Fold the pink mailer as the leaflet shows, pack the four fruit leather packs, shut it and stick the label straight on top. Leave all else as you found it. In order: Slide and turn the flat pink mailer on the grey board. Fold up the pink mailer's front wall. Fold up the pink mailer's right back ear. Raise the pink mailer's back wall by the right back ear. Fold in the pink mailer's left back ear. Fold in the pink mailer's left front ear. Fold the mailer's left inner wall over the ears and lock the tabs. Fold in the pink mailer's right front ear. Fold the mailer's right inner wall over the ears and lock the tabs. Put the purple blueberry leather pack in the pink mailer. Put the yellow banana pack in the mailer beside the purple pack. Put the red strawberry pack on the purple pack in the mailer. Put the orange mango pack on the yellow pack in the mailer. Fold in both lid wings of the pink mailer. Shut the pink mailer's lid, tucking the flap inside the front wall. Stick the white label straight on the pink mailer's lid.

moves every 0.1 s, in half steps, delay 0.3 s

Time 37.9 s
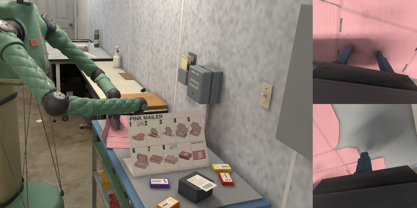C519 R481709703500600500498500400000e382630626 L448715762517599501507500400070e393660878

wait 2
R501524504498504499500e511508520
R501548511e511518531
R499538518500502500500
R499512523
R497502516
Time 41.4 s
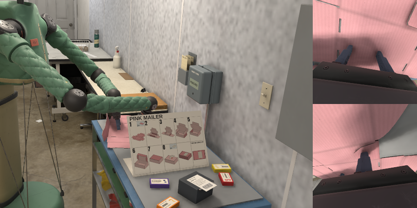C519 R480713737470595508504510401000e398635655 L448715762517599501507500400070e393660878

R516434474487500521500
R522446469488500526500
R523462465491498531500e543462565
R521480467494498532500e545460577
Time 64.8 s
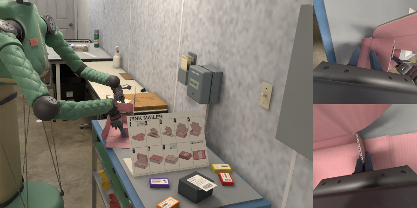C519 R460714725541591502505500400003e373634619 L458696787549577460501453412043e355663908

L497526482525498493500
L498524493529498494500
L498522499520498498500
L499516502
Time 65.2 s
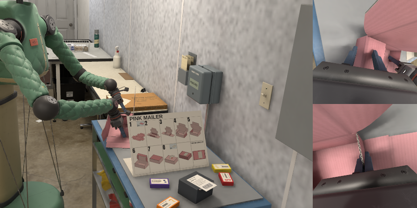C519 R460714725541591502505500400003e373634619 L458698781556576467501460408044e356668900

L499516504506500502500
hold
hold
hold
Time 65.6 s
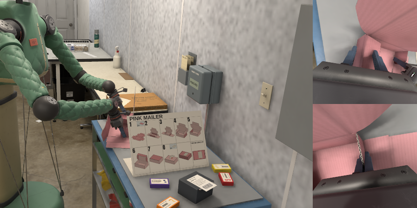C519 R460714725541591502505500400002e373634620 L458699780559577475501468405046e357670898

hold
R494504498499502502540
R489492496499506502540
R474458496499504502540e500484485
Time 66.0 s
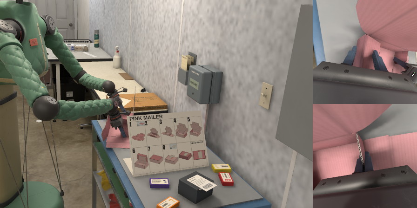C519 R460714725541591502505500400002e373634620 L458699780559577475501468405046e357670898

R464422495500500500540e498466472
R457416497500496500540e496464472
R458428500497488503540
R470456501494472506540
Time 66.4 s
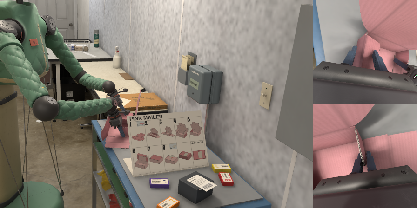C519 R457709724541591501502500400034e372631616 L458699780558577474501468405046e357670898

R485482502491458510540
R491496501489452509527
R491496501489452509500e522462496
R487496500490452512500e523460499
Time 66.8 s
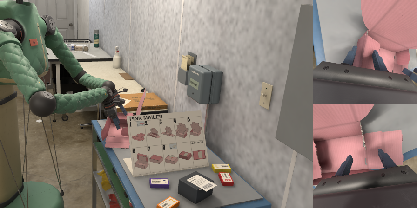C519 R450696724538593504518497402082e373624611 L458700780559577475501469405046e357670898

R489492501490450512500
R489494501488450511500
R487496500489452509500
R487496500491452510500
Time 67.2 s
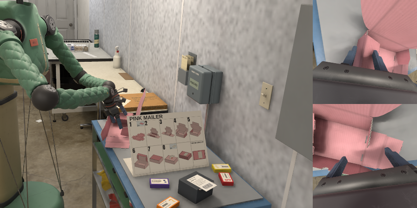C519 R448696724528596508553492416110e377615610 L458700780559577475501469405045e357670898

R488496498490452512500
R488496498488452511500e529470513
R488496498488452511500e529472515
R488496498488452511500e526476516
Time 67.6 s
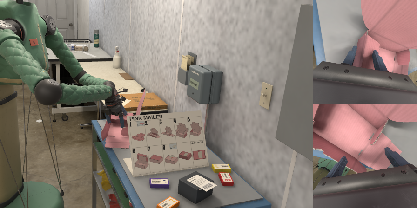C519 R446696724517598509581491442110e381609611 L458700780559577475501469405045e357670898

R486496498489450509500e526478518
R486496498491450510500e526478518
R489496496491454510500
R494494498494472506500
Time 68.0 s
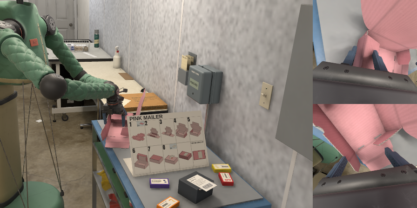C519 R443695724507600505597495476110e386603613 L458700780558577475501469405045e357670898

R496498501497492503500
hold
R498498499
R501498498499502502500
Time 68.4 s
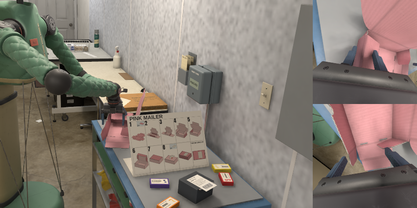C519 R442695723500600501600500502110e389600615 L458700780558577475501469405045e357670898

R506498500500502515500
R510500503501502525500
R501508502500502519500
R491518501500502508500
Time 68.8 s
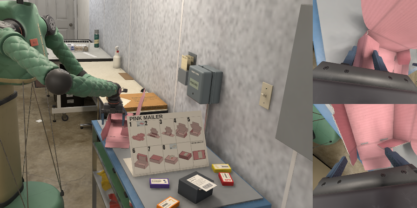C519 R442695723498600500600502502110e390600617 L458700780558577475501469405045e357670898

R483524501500502500500
R477530499499500496500
R480534498500500487500
R492528500501500477500e490512493
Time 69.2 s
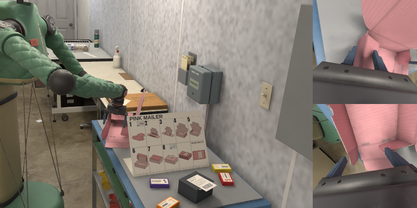C519 R443697724487599500599513500110e391602619 L458700780558577475501469405045e357670898

R496518499501500484500
hold
R496506499
hold
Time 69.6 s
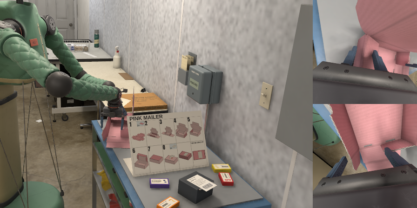C519 R440702724501600500600499500109e389604617 L458700780558577476501469405045e357670898

L497502503501500502500
L495488509489502507500
L494474521476504511500
L496468534475504513500
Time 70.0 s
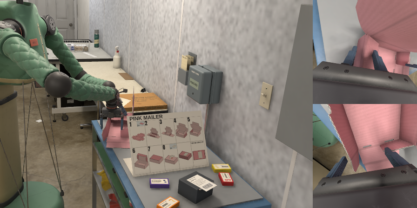C519 R440702724502600501600498500109e388604616 L458700780558578476501469405045e357670898

R496504501499502504500 L495472544483506514500e503452553
R499504504499510504500 L496478553490506514500e510444555
R501504509501520504500 L498484554496506513500
R501504511501524502500 L498490533
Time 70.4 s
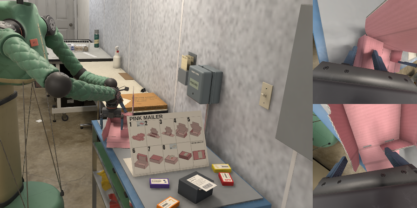C519 R440702724502600500600498500109e389604617 L457696785551577463502455411044e355662909

R503506511499526502500 L497494510501502502500
R503504511499526502500
R503504511501526502500
R503504511501526502500
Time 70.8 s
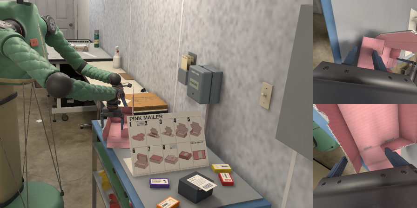C519 R441702726501600500599499485109e389606618 L457693795544580459502453412044e355655916

R503504511501526502500
R503504509501526502500
R503504509501526502500e507514517
R503504509501526502500e509512517 L499498498
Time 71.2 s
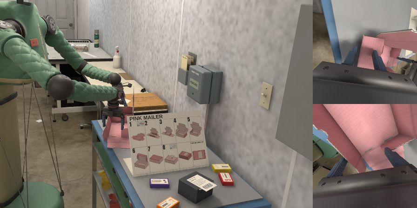C519 R442703729501600500594499466109e390609621 L457693795543580459502453412044e355655916

R503504509501526502500e507514517
R500504506501516502500
hold
hold
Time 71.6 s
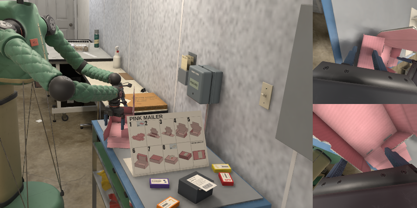C519 R443703732501600499586499449109e391611623 L457693795543580459502453412044e356655916

L504486474499500496500
R496506499 L509478450500498494500
L507488442500496492500
L506504447501496490500
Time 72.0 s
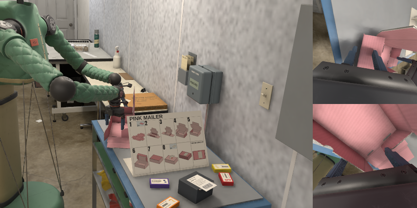C519 R443703732501600499583498445110e391611623 L457693794544580459502453412044e356656915

L500524458501496490500
L497538470501496490500
L496540480511496493500
L497550482521498498500
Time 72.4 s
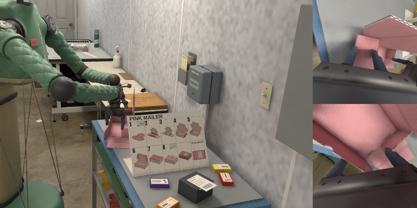C519 R443703732502600499583498445110e391611624 L459692782550577460501453412044e357665905

L497556482527498502500
L497560482529498502500
L498564487529500502500
R501500498500500500500 L501500498498500499500
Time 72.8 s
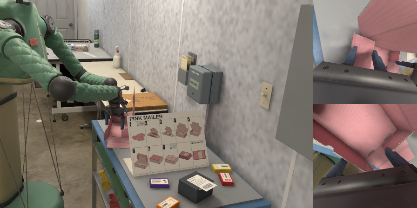C519 R443703733501600499583498445110e391611624 L459696780557577472501465406043e359669898

hold
hold
hold
hold
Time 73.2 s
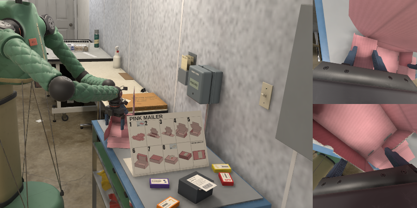C519 R444703732502600498583498445110e392611624 L460696780560578481501476403044e360670896

hold
hold
R496504499 L493498508484502505500
R498506499 L490492520470502510500
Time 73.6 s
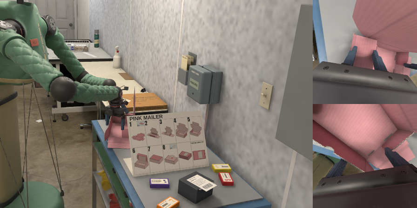C519 R444703732502600498583498445110e392611624 L460696780559578479501474403044e360670896

R496506499 L487490528464502510500e467472553
L491490531462502507500e467468555
R496504499 L494496534463502505500e465466554
L496506532465502504500e469470547
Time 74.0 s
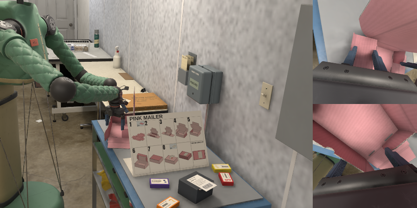C519 R444703732502600498583497445110e391611624 L459695782556577468501461408044e355666904

L497522522476502503500e479484527
L498534506485502500500
L499522475494500498500
L498504451501498498500
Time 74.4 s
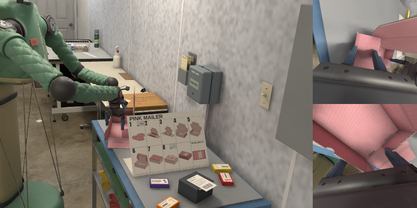C519 R443703732502600498583497445110e391611624 L458696790552568448502438421044e347660914

L499494443507498496500
L499494449511498497500
L497494468507498498500
hold
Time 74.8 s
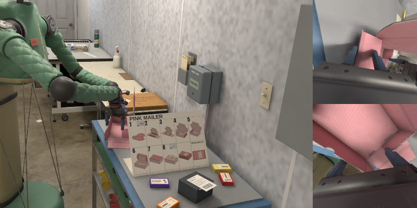C519 R443703732502600498583497445110e391611624 L458700784553565446502435424044e347667907

hold
hold
hold
L497502495517500499500
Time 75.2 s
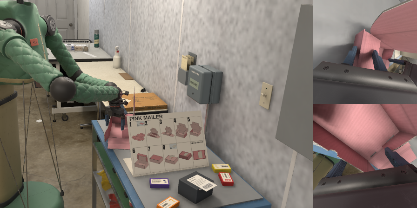C519 R444703732502600498583497445110e392611624 L458700778554567449502439421045e347670903

L498508493534498500500
L499510491538498499500
R497502497500498500500 L498514493536500498500
R499486491493490488500 L498512499525500499500
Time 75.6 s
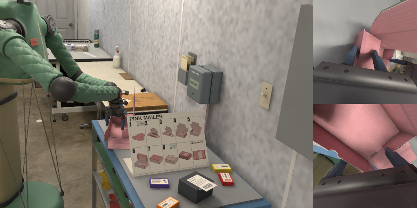C519 R443703732502600498583497445110e391611624 L458700778555569453502443418044e349670902

R502472486487480475500 L498510501512498502497
R506474479491468481500 L497510503506498502507
R511484472498458493500
R515494465500452500500e493464475
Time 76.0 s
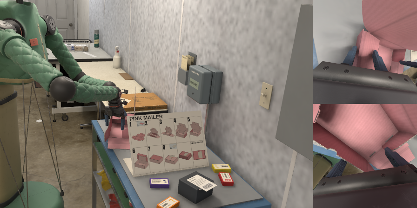C519 R444702731509599495586490450110e392609623 L458701777556577470502462407046e355672895

R516496467499454502500
R508496480499472502500
L499508504
R498498499
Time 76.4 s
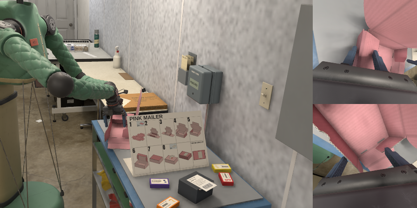C519 R447699725517599497596483480110e390601617 L458701777556577470502463407046e355673895

hold
hold
hold
hold
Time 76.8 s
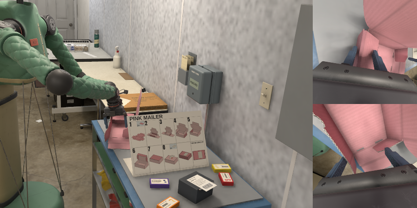C519 R448699723516599498598484488110e390601617 L458701777556578471502463407044e355673895

hold
R498498501
hold
hold
hold
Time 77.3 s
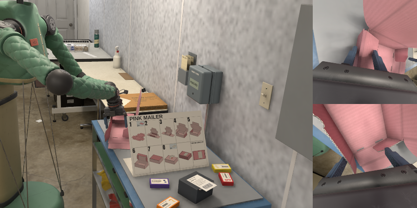C519 R448699723516599498598484487110e390601617 L458701777556578471502463407044e355673895

R501504509503512505500
R504508516503526509500
R500508519503536509500 L498504501501500502514
R494506519502536507500 L498504501
R492510512501524504500 L498502501502500501497
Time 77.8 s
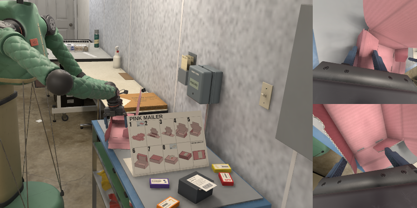C519 R448700724513599498597487481110e391603619 L458701777556578471502464407044e355673895

R494514505 L498500501501500498485
R494512498
L498502499498500501500
R497508497501500502500 L501492498481500500500e494494513
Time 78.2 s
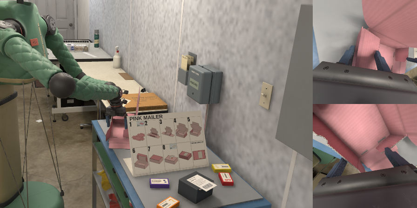C519 R448702727509600497592490461110e391606621 L458702777555578471502464407055e355672895

L501482498465498500500
L499482491
L496488484496500499500
hold
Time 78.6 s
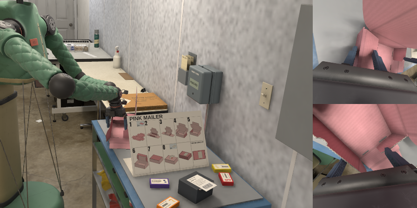C519 R448703727510599497592490461109e391607621 L458701777556575464503455411044e351672898

L500496492
hold
hold
L496508499518498501500
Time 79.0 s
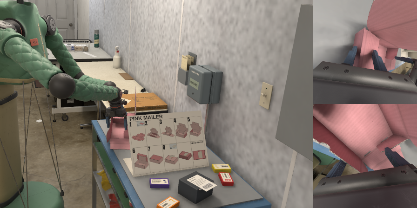C519 R448703727510599497591490461110e391607621 L458699775556572460503450414044e352672897

L496518499533496502500
L499512498525496501500
R496498499
R497468497 L498502501
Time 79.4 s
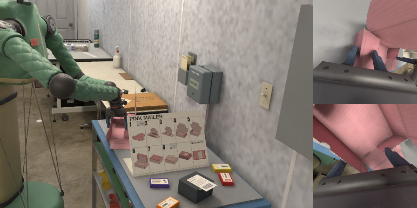C519 R448703727510599497591490461110e391607621 L458700775556576467504457410044e355674894

R499438496502504501500e503470490
R506448495508526494500e493484483
R508476494514546488500
R509496490517554484500
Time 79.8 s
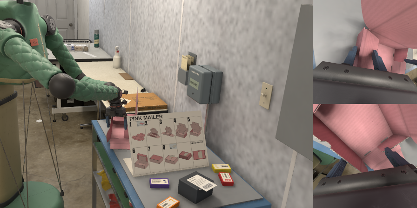C519 R448698727509600497591490461110e391603620 L458701775556578473505464407044e355674892

R512498487517556484500
R514500488517556484500
R514500488518556482500e471532487
R512500487518556482500
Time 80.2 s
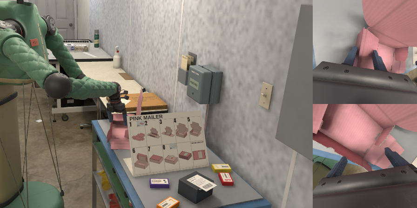C519 R450694725518598502572488432110e385608614 L458701775556578473505464407044e356674893

R514500488517556484500
R514500488517556484500
R513500485515552484500
R505500491510532488500
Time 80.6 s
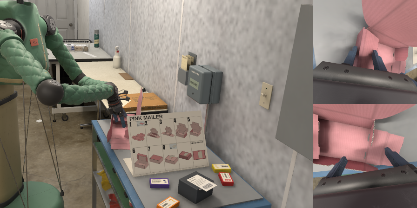C519 R453694723530595505540492409110e379613612 L458701775556578473505464407044e355674892

R501498498
hold
hold
R515530500500498500460e512510516
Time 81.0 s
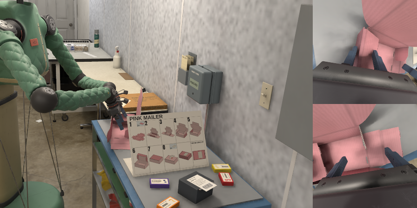C519 R456694720541591502505500400110e373621611 L458701775556578473505464407044e355674892

R533562502500498500460e516522528
R535568502500498500460e517528534
R527558502500498500460e512524529
R520548502500500500460e511522526
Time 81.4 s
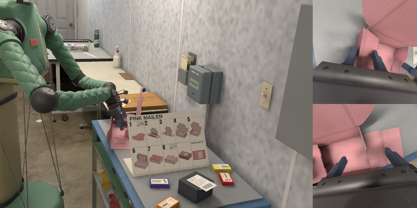C519 R459699720541591503506500400108e375623613 L458701775556578473505464407044e356674892

R516536501e510518522
R508518500
R500504500
hold
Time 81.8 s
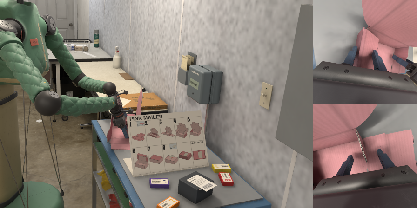C519 R465712721540591503507500400070e377628618 L458701775556578473505464407044e356674892

hold
hold
hold
R498498499500500500464
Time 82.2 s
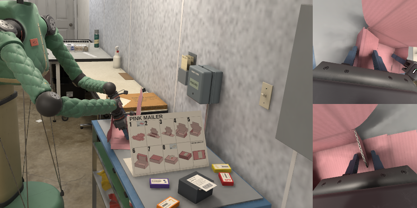C519 R466714721541591503507500400036e377628618 L458701775556578473505464407044e355674892

hold
hold
hold
hold
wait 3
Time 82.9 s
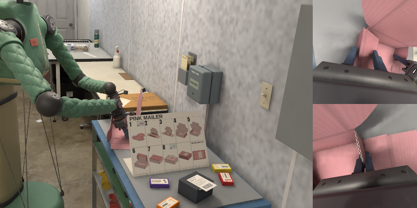C519 R466714721541591503507500400003e377628618 L458701775556578473505464407044e355674892

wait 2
R498502499
R496512501
R495516503
hold
L500498500
L500494500500498500500
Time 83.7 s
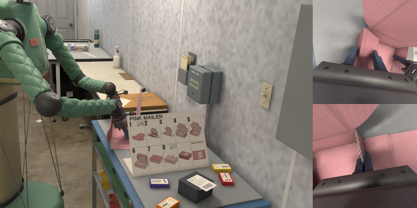C519 R466714721542591503507500400003e376629618 L458701775556578473505464407044e355674892

L501492496
L503494490
L504494489
hold
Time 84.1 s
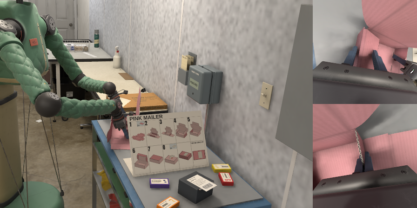C519 R466714721542591503506500400002e376629618 L458701775556578473506464407044e356674892

L499496498
hold
hold
L502508499515500500500
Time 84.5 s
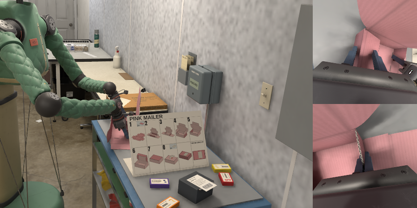C519 R466714721542591503506500400002e376629618 L459701773556578473506464407044e357675890

L504518499529500501500
L506524502532500499500
L505528506532498497500e534500471
L504530514534498498500
L502526521530500499500
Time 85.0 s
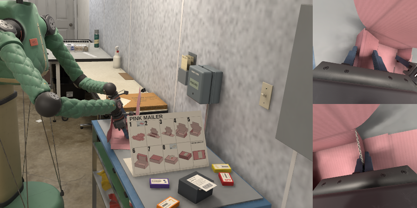C519 R466714721542591503506500400002e376629618 L460703773556581484506477403044e361676886

L499514516519500500500
hold
L498500501
hold
